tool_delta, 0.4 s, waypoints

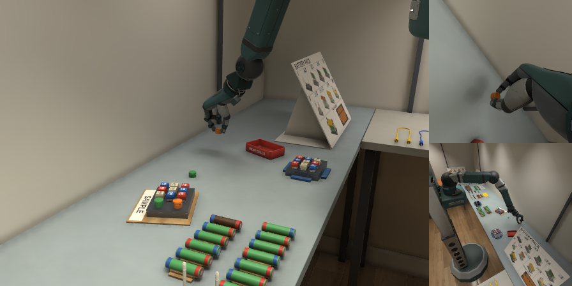R 15 348 1197, 12 96 25, -88 -1 48, 7, tips 15 31 124, 15 62 125, 6 44 71. Base. Camera 426, 0 31 95, 100 -1 0

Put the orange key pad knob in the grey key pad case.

R483345497506500515493t500503499i500497499m500500500 B500500500
